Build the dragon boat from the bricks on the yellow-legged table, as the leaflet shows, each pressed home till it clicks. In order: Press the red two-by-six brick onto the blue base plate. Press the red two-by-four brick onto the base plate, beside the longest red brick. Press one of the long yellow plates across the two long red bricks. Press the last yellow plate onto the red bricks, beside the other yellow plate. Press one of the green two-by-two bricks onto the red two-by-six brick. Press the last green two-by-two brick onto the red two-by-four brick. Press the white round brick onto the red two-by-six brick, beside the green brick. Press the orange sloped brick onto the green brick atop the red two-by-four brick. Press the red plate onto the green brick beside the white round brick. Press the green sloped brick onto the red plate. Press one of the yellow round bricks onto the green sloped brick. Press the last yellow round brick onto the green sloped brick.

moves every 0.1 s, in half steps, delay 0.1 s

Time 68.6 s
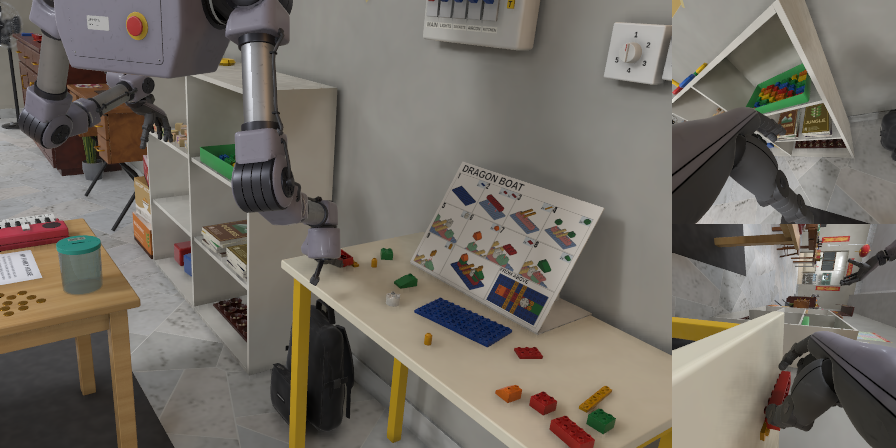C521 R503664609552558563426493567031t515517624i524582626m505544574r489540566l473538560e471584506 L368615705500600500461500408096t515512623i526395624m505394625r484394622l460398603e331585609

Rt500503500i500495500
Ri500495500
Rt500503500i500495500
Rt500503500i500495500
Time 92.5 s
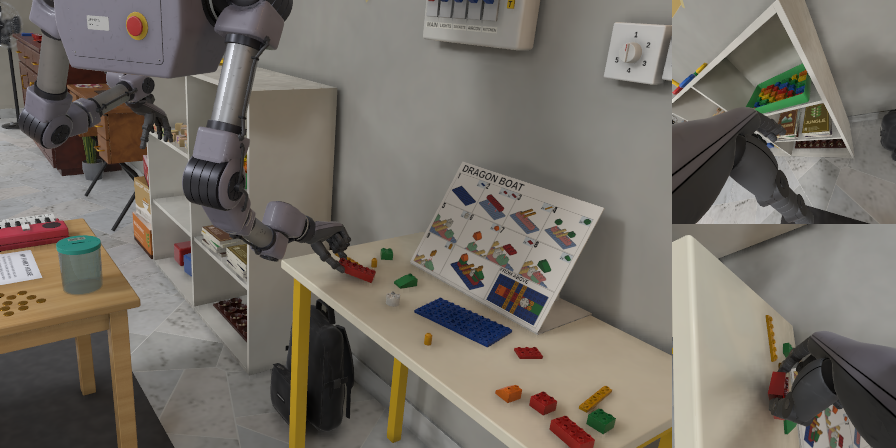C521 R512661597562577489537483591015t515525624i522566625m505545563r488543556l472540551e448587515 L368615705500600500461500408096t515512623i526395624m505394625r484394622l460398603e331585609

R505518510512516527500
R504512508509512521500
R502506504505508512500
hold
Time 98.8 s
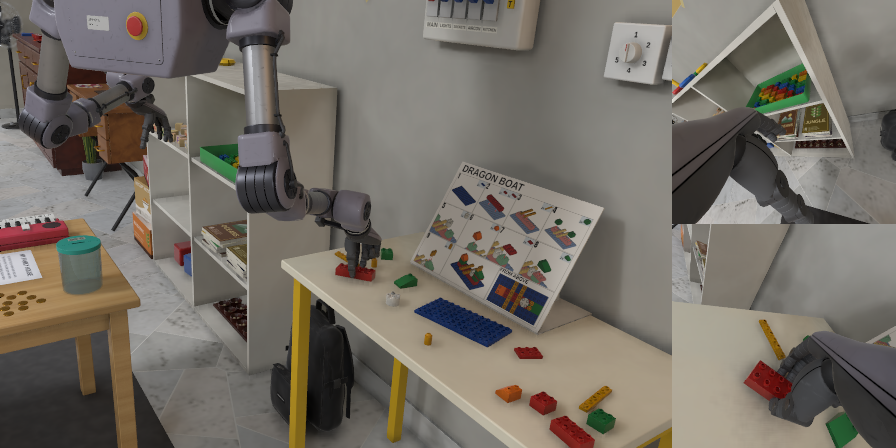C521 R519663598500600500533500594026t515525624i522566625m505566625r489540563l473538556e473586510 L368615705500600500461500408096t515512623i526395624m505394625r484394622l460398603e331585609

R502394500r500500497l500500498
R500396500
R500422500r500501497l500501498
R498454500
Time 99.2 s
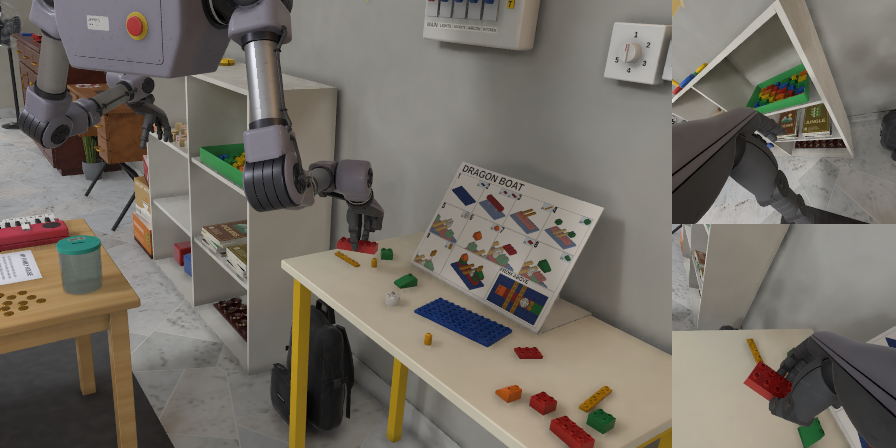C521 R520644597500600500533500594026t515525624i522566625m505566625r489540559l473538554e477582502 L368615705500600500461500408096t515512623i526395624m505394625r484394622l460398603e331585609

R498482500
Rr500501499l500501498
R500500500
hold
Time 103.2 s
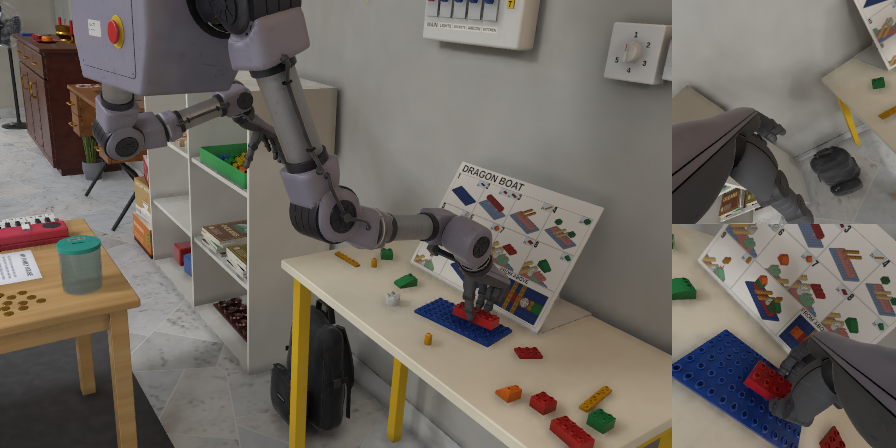C521 R582660539499600499569501572026t515525624i522566625m505566625r488542556l472540550e499588484 L455615661500600500425500434096t515512623i526395624m505394625r484394622l460398603e380585590

R500502498
hold
R500500500502500500500
R500504500504502500500
R500510498506502502500
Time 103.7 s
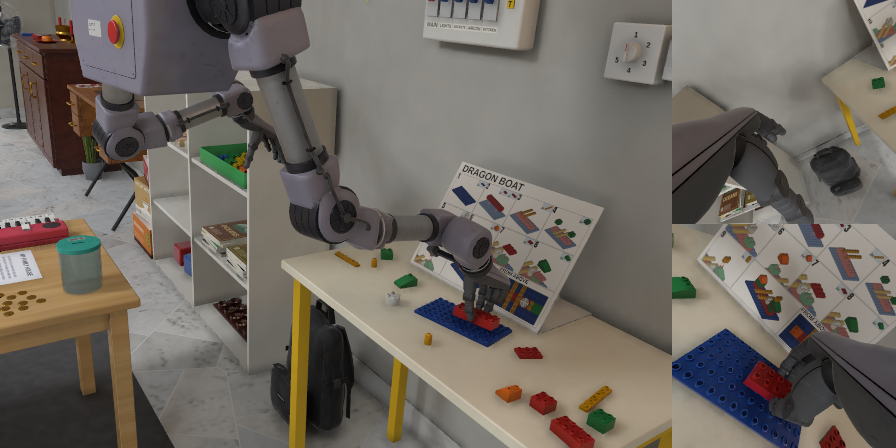C521 R582660539500600500569500572026t515525624i522566625m505566625r488542556l472540550e499588484 L455615661500600500425500434096t515512623i526395624m505394625r484394622l460398603e380585590

R500512498
R500508498
R500504500
R498506500
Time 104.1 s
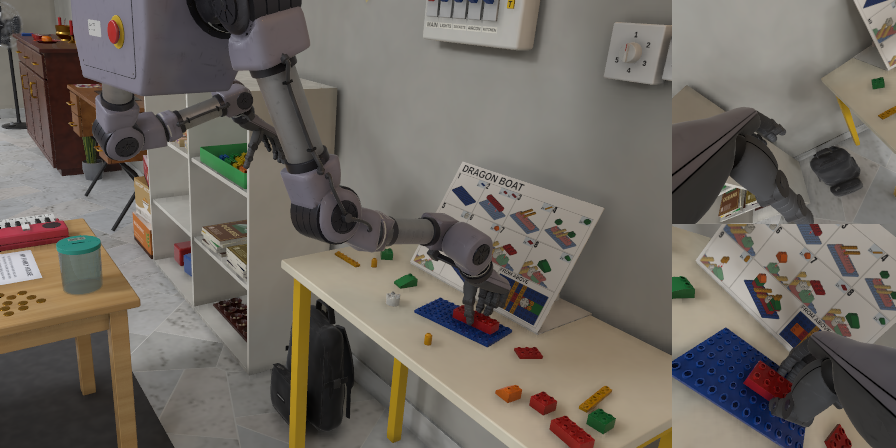C521 R582662539499600503570499572026t515525624i522566625m505566625r488542556l472540550e499588483 L455615661500600500425500434096t515512623i526395624m505394625r484394622l460398603e380585590

hold
hold
R498502500
hold
R498502502
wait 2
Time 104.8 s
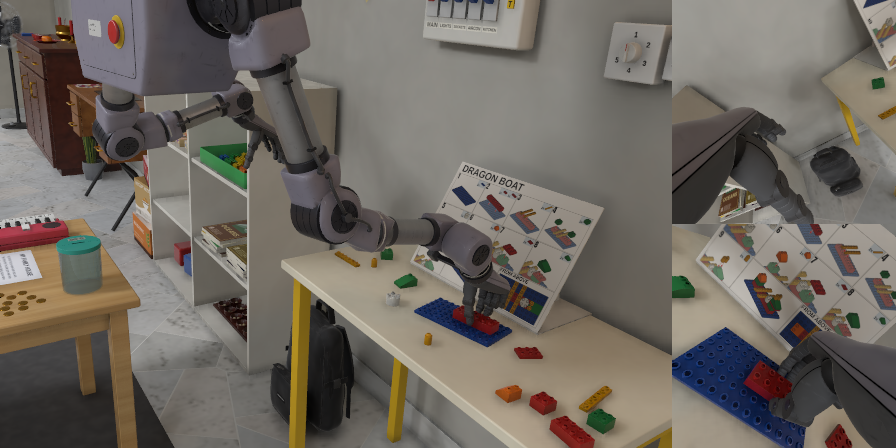C521 R582662539499600503570499572026t515525624i522566625m505566625r488542556l472540550e499588484 L455615661500600500425500434096t515512623i526395624m505394625r484394622l460398603e380585590

R500502502
R500502500500498500500t505528490r500501500
R500504500
hold
hold
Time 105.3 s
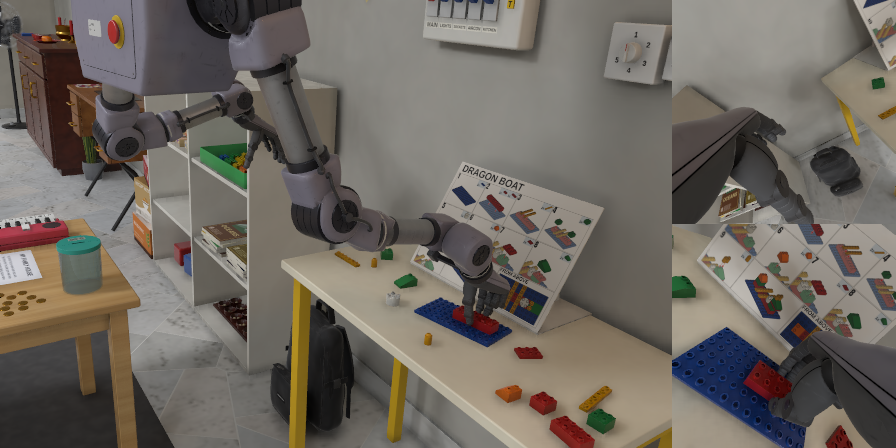C521 R582662539499600503569499572026t515525624i522566625m505566625r488543556l472540550e500588484 L455615661500600500425500434096t515512623i526395624m505394625r484394622l460398603e380585590

R498502500t503522494i499489497m500491496
Rt501508499i500496499m500497499
Rt500499500i500501500m500501500
R498500500
Ri500501500m500501500
R500496500t500499500
R500480500t500497500i500503500m500503500
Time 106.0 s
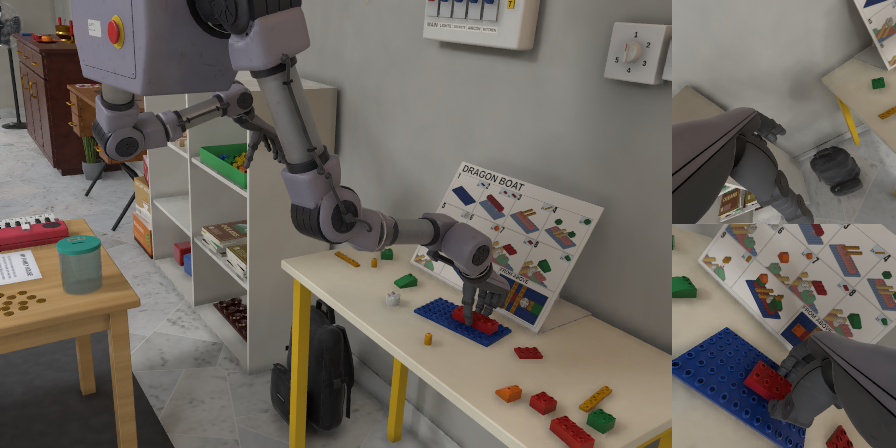C521 R582662539499600503569499572030t515523624i522568625m505568625r488543556l472540550e499588484 L455615661500600500425500434096t515512623i526395624m505394625r484394622l460398603e380585590

R502466500t500494500i501507500m500507500r500499503l500499502
R508468507t500492500i501510500m500510500r500498506l501498505
R515480515498500500500t500495500r500497507l501498506
R521490523496500498500r500498506l500498505
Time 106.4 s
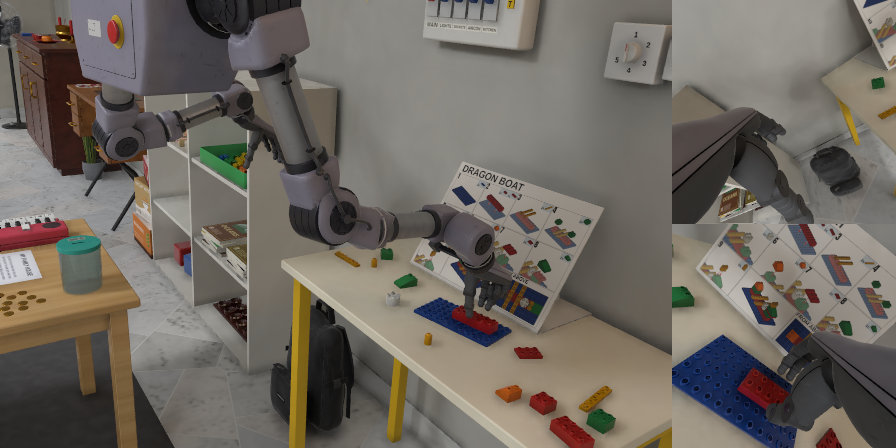C521 R583656540499600502569499572045t515516624i523576625m505576625r488542560l473539554e499588483 L455615661500600500425500434096t515512623i526395624m505394625r484394622l460398603e380585590

R524498525i500501500r500499504l500499504
R517504519
R511508509l500500502
R504516504r500500501
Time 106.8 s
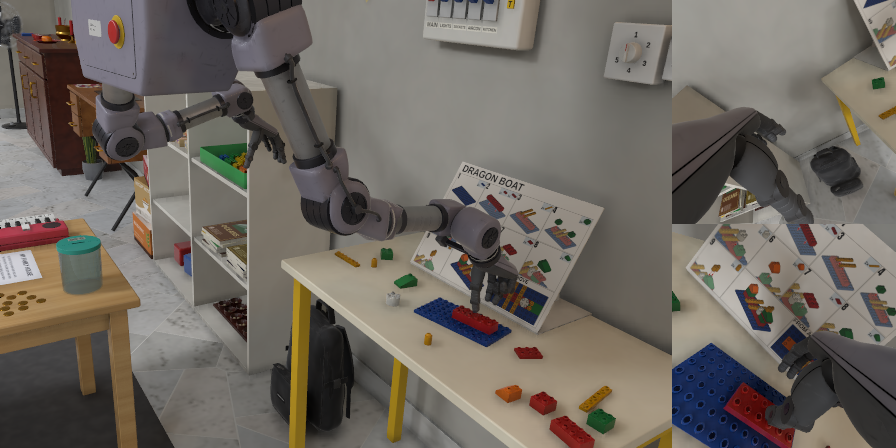C521 R587656544500600501569500572048t515515624i523578625m505578625r489540565l473537558e503586488 L455614661500600500425500434096t515512623i526395624m505394625r484394622l460398603e380585590

R500522500
R496522500
R494524496498500500500
R488532493
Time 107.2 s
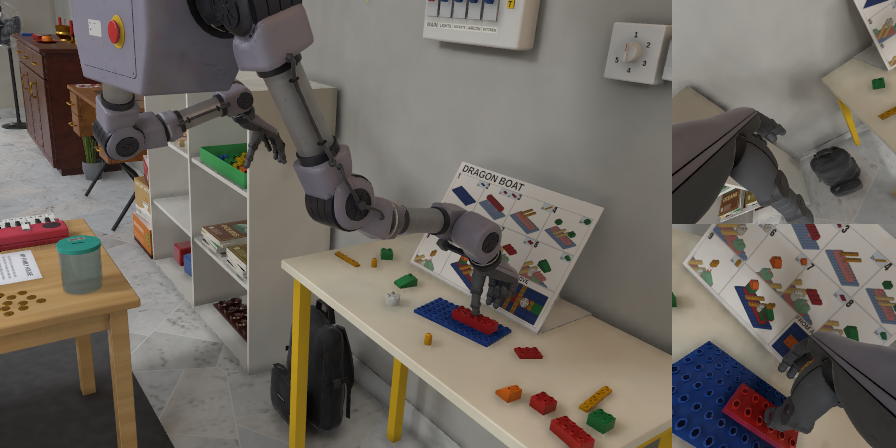C521 R588659545500600500569500572051t515512624i523578625m505578625r489540566l473537559e505585490 L455614661500600500425500434096t515512623i526395624m505394625r484394622l460398603e380585590

R483538491t499504500
R481542491t499506501
R477548489502500498500t499508501
R475548488t499510501
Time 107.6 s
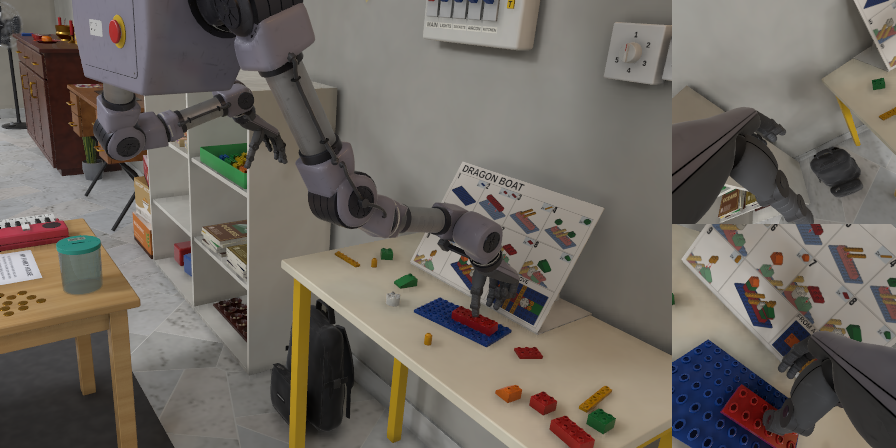C521 R588660545499600499569502572053t516511624i523578625m505578625r489540566l473537559e505584492 L456615661500600500425500434096t515512623i526395624m505394625r484394622l460398603e380584590

Rt499510501
R479536489
R483522491t499510501
R490508495t499510500
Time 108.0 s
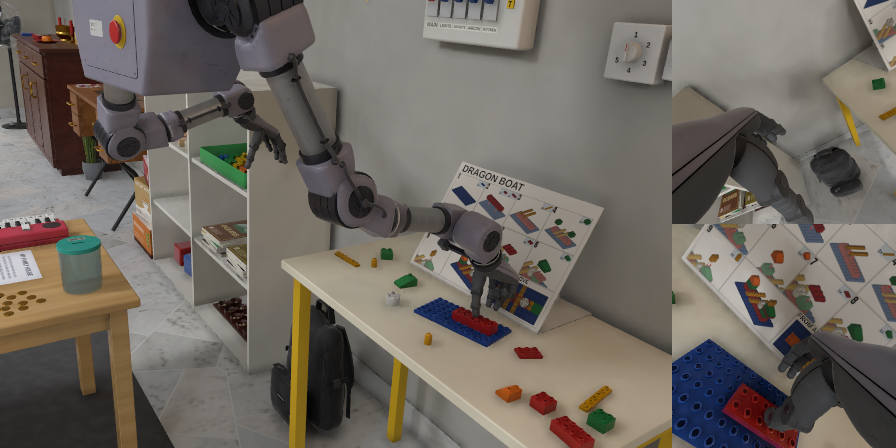C521 R588660545498600498570503572050t515513624i523578625m505578625r489540566l473537559e505584492 L456615661500600500425500434096t515512623i526395624m505394625r484394622l460398603e380585590

R496494496
R500492500
Rt500501500
Rt501495500
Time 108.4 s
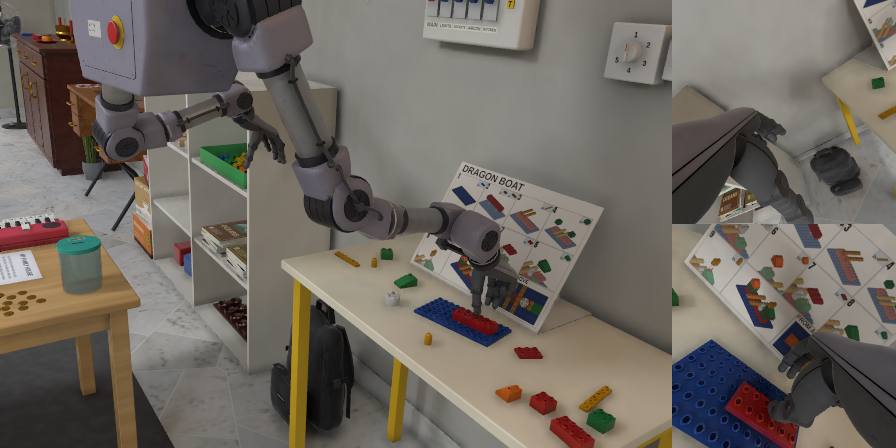C521 R587658545499600499569501572041t514522624i523578625m505578625r489540566l473537559e504585490 L455615661500600500425500434096t515512623i526395624m505394625r484394622l460398603e380585590

R500500500t501494500
hold
hold
Rt500499500
R500500502
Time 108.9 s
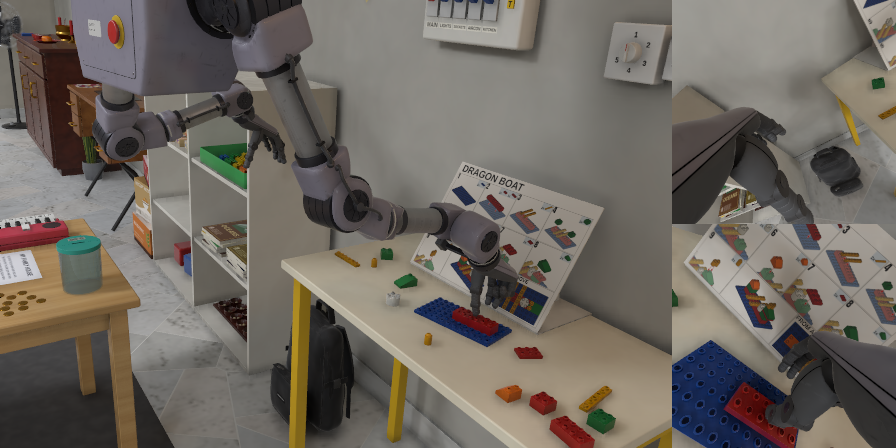C521 R587658545500600500569500572047t515516624i523578625m505578625r489540566l473537559e504585490 L455614661500600500425500434096t515512623i526395624m505394625r484394622l460398603e380585590

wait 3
R505488478500502500500t500498500i500501500m500502500
R509478451500506500500i500502500
R515482413500508500500t500498500m500502500
R517490387500512500500
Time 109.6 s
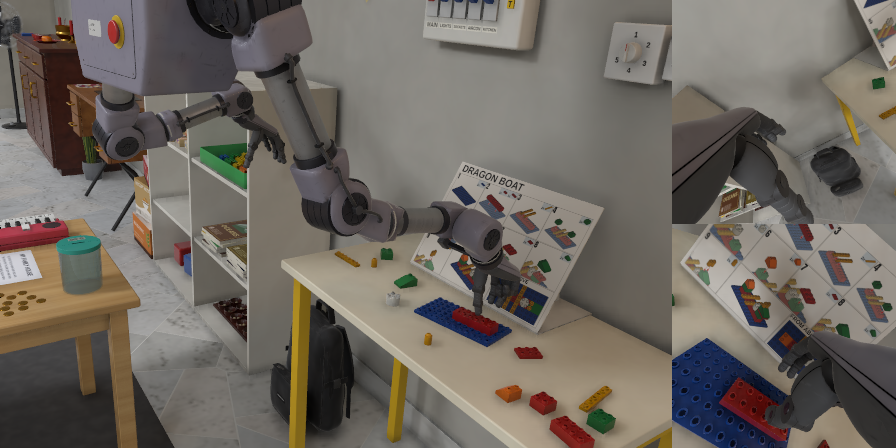C521 R588656540500600500571500571050t515514625i523579625m505579625r489540566l473537559e503586486 L455614661500600500425500434096t515512623i526395624m505394625r484394622l460398603e380585590

R520494373500512500500
R520498373500514500500
R520498374500514500500
R520500376500512500500
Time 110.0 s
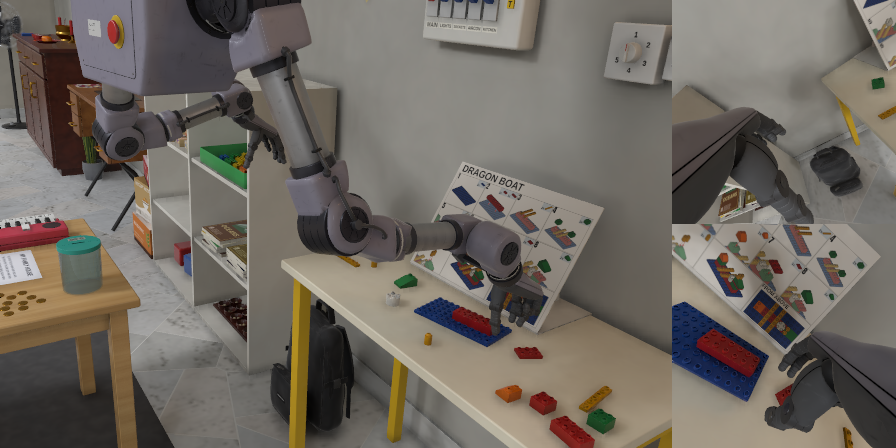C521 R592654518500600500576500565052t515514625i523580625m505580625r489540566l473537559e503587465 L455615661500600500425500434096t515512623i526395624m505394625r484394622l460398603e380585590

R520500374500512502500
R522502372500514500500
R522502372500514500500
R520504373500514500500
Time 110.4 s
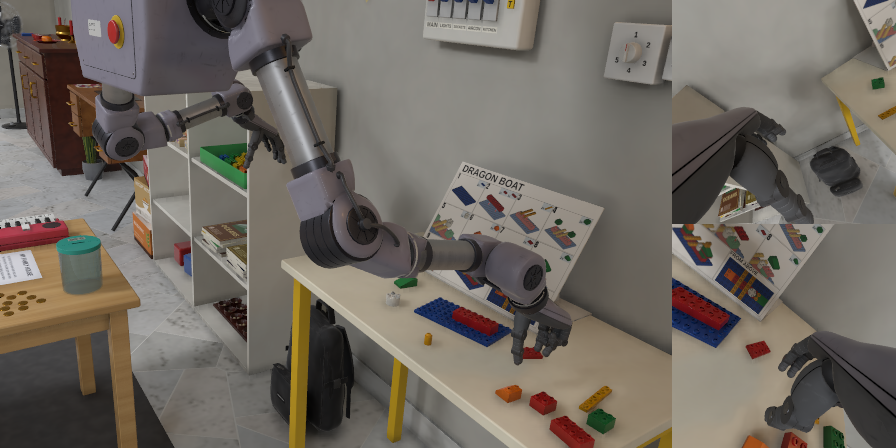C521 R597654488500600500583500556052t515514625i524580625m505580625r489540566l473537559e505582445 L455615661500600500425500434096t515512623i526395624m505394625r484394622l460398603e380585590

R520504378500512500500
R519506383498512500500
R516508401498510500500
R512510429500508500500
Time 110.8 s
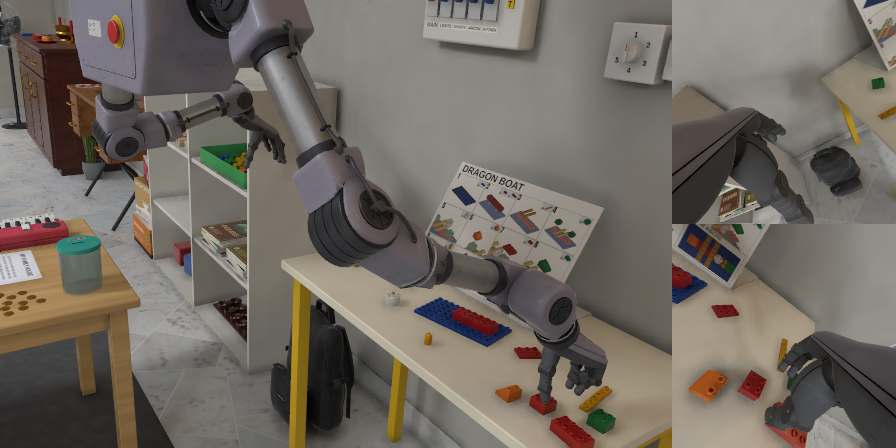C521 R601655461500600500588500548052t515514625i524580625m505580625r489540566l473537559e509573431 L455615661500600500425500434096t515512623i526395624m505394625r484394622l460398603e380585590

R506508462
hold
hold
hold
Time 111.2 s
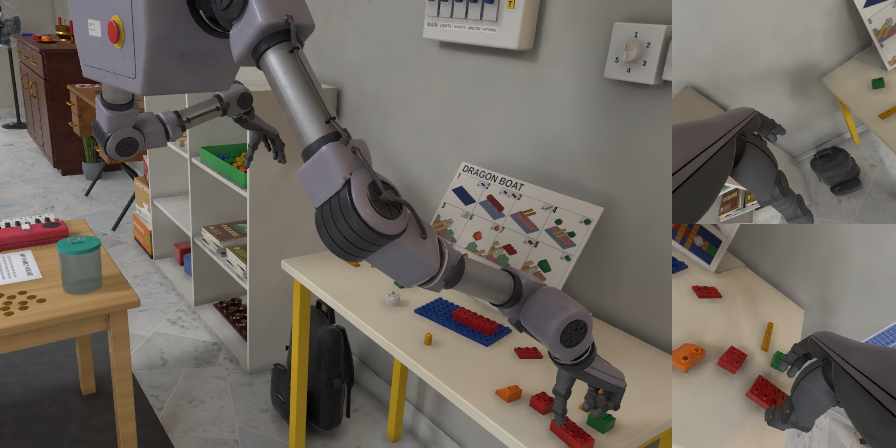C521 R603656451500600500589500545052t515514625i524580625m505580625r489540566l473537559e510570428 L455615661500600500425500434096t515512623i526395624m505394625r484394622l460398603e380585590

hold
R502512502t500502500i500498500m500498500
R502524502t500506500i500495500m500495500
R500530504m500495500
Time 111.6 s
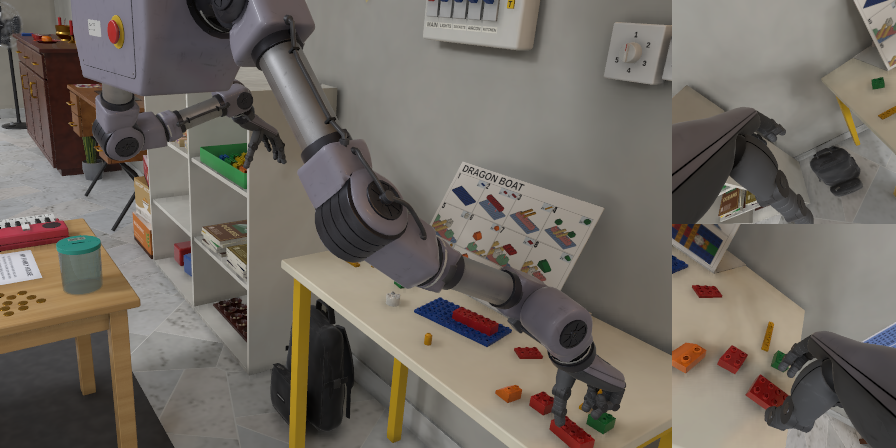C521 R603657451500600500589500545051t515514625i523580625m505580625r489540566l473537559e511571429 L455615661500600500425500434096t515512623i526395624m505394625r484394622l460398603e380585590

R500528502t500505500i500495500m500495500
R498524500t500504500i500495500m500495500
R500516500t500504500i500495500m500495500
R500508500t500504500i500495500m500495500
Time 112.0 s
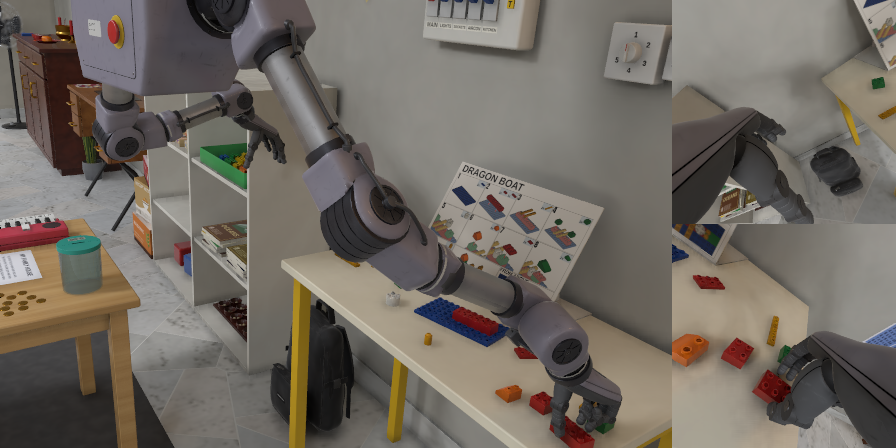C521 R603663452500600500589500545039t515520625i523574625m505574625r489540566l473537559e512573435 L455615661500600500425500434096t515512623i526395624m505394625r484394622l460398603e380585590

R500504500t500504500i500495500m500495500
R500502498t500505500i500495500m500495500
Rt500505500i499495500m500495500
Rt500506499i500497499m500498499
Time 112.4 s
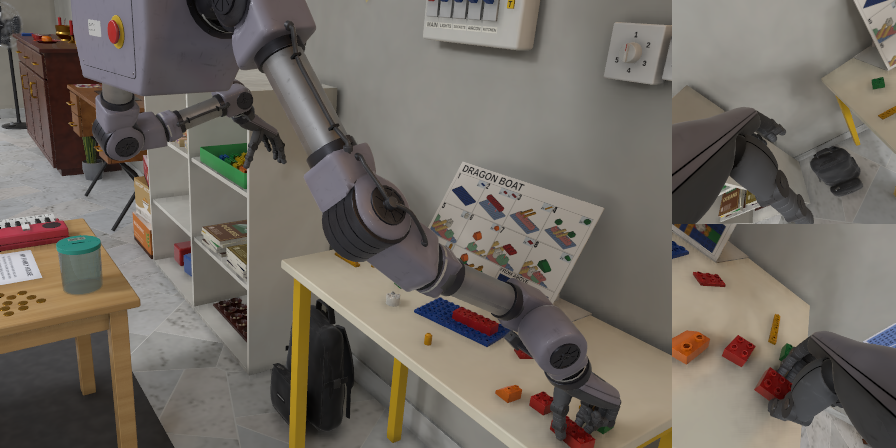C521 R603664452500600500589500545029t515524625i522568626m505567626r489540566l473537559e513574436 L455615661500600500425500434096t515512623i526395624m505394625r484394622l460398603e380585590

Rt501517495i499493498m500494497r500500498l500501498
Rt502527491i499488496m500489495r500500497l500500497
Rt503528490i499486496m500487495
R500496502t503528490i499484495m500485494r500500497l500500498
R497476512500498500500r500500497l500500498
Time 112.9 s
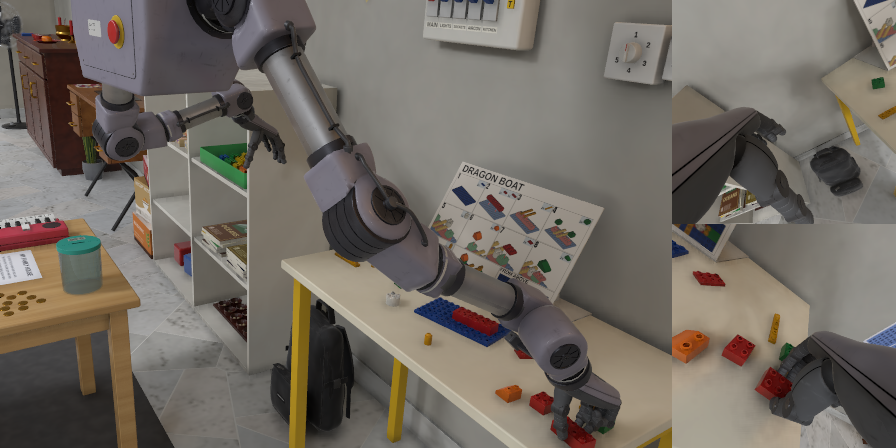C521 R603664452500600500589500545026t515527624i522568625m505567625r489540563l473538557e513574436 L455615661500600500425500434096t515512623i526395624m505394625r484394622l460398603e380585590

R490456529l500500498
R478450560500494500500r500500497l500500498
R468458590500490500500
R461470609500490500500r500501497l500501498
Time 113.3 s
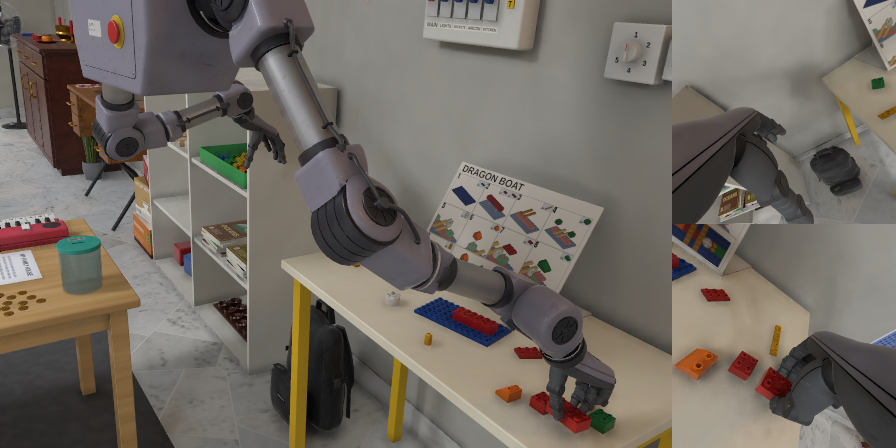C521 R600657458500600500588500547026t515527624i522567625m505567625r489540560l473538555e508573430 L455615661500600500425500434096t515512623i526395624m505394625r484394622l460398603e380585590

R461478613500490500500
R459482615500490502500
R461486617502488502500r500501499l500501498
R461492615502488500500
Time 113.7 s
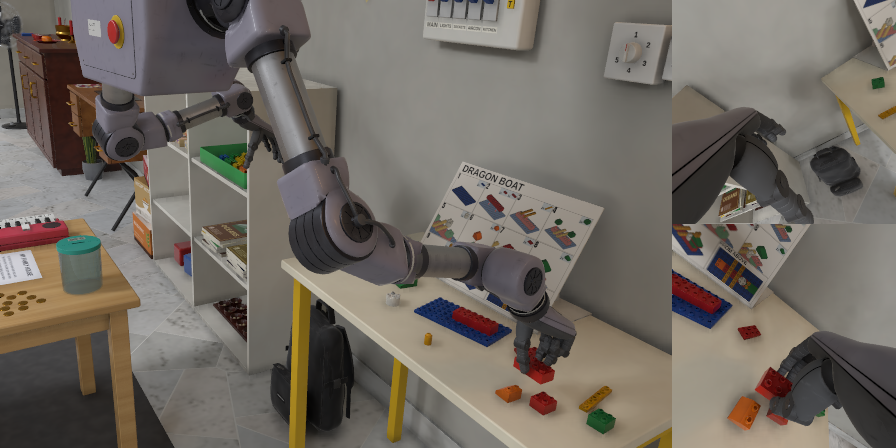C521 R592651482500600499584501554026t515527624i522567625m505567625r488541557l473538553e501579436 L455615661500600500425500434096t515512623i526395624m505394625r484394622l460398603e380585590

R459494615500488500500
R459496613500490500500t504528490r500501499l500501499
R459498617502490502500
R461504615502488502500
